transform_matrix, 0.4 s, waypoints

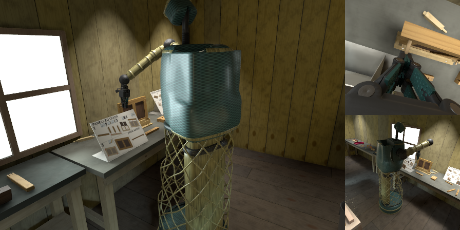R 713 165 282, 12 4 -99, 38 -93 1, 0. Base. Camera -1017 830 738, 79 -53 -29, -57 -82 -4
matrix: 0.918 0.378 0.121 0.713 0.376 -0.926 0.044 0.165 0.129 0.005 -0.992 0.282; gripper: 0.000
base: 0.000 0.000 0.000

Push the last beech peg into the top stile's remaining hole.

matrix: 0.917 0.376 0.135 0.729 0.372 -0.927 0.048 0.170 0.143 0.006 -0.990 0.282
